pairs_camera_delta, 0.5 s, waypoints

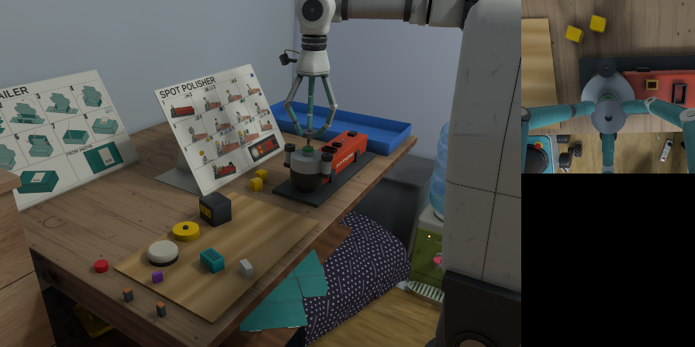R 123 -108 1084, 0 90 43, 91 -17 37, 36, tips 0 -24 198, 21 13 199, -22 12 199. Base. Camera 1297, 0 -90 -44

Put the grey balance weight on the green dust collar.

position x=-1 y=+7 z=+1 grip=-15 thumb thumb_x=+0 thumb_y=+11 thumb_z=-3 index index_x=-16 index_y=-11 index_z=-6 middle middle_x=+18 middle_y=-8 middle_z=-6 | base forward=+0 left=+0 turn_left=+0.0
